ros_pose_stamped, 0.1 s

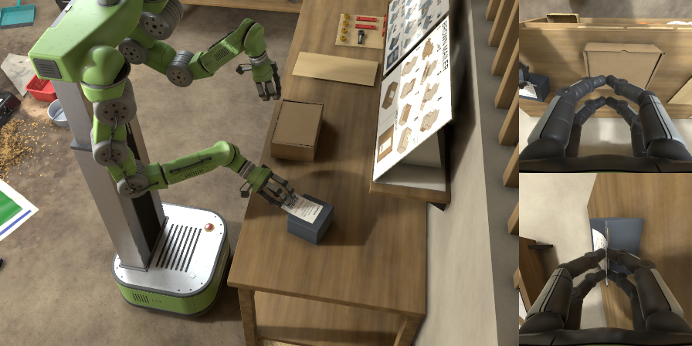R 554 -132 887, 88 -29 -37, -36 11 -93, 0, tips 18 -5 146, 18 6 146, -18 6 146, -18 -5 146. L 442 181 1040, 27 0 -96, 0 100 0, 0, tips 19 7 146, 18 -6 146, -18 -5 146, -18 8 146. Base. Camera 749 -1196 2286, -17 63 -76, 98 22 -4
right_pose: {position: {x: 0.5543, y: -0.1320, z: 0.8870}, orientation: {x: -0.487, y: 0.670, z: -0.453, w: 0.328}}
right_gripper: {position: 0.0000}
right_thumb: {thumb_x: 0.0184, thumb_y: -0.0053, thumb_z: 0.1460}
right_index: {index_x: 0.0184, index_y: 0.0057, index_z: 0.1460}
right_middle: {middle_x: -0.0184, middle_y: 0.0058, middle_z: 0.1456}
right_ring: {ring_x: -0.0184, ring_y: -0.0053, ring_z: 0.1462}
left_pose: {position: {x: 0.4418, y: 0.1807, z: 1.0400}, orientation: {x: 0.000, y: 0.990, z: -0.001, w: 0.138}}
left_gripper: {position: 0.0000}
left_thumb: {thumb_x: 0.0188, thumb_y: 0.0068, thumb_z: 0.1460}
left_index: {index_x: 0.0184, index_y: -0.0060, index_z: 0.1460}
left_middle: {middle_x: -0.0184, middle_y: -0.0049, middle_z: 0.1459}
left_ring: {ring_x: -0.0184, ring_y: 0.0080, ring_z: 0.1456}
base: {forward: 0.0000, left: 0.0000, turn_left: 0.000}

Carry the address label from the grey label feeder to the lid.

right_pose: {position: {x: 0.5416, y: -0.1278, z: 0.9113}, orientation: {x: -0.487, y: 0.671, z: -0.453, w: 0.328}}
right_gripper: {position: 0.0004}
right_thumb: {thumb_x: 0.0184, thumb_y: 0.0092, thumb_z: 0.1382}
right_index: {index_x: 0.0184, index_y: -0.0145, index_z: 0.1345}
right_middle: {middle_x: -0.0184, middle_y: -0.0147, middle_z: 0.1342}
right_ring: {ring_x: -0.0184, ring_y: 0.0171, ring_z: 0.1336}
left_pose: {position: {x: 0.4412, y: 0.1808, z: 1.0404}, orientation: {x: 0.000, y: 0.990, z: -0.001, w: 0.139}}
left_thumb: {thumb_x: 0.0188, thumb_y: 0.0044, thumb_z: 0.1450}
left_index: {index_x: 0.0184, index_y: -0.0021, index_z: 0.1443}
left_middle: {middle_x: -0.0184, middle_y: -0.0010, middle_z: 0.1442}
left_ring: {ring_x: -0.0184, ring_y: 0.0045, ring_z: 0.1440}
base: {forward: 0.0001, left: 0.0002, turn_left: 0.000}
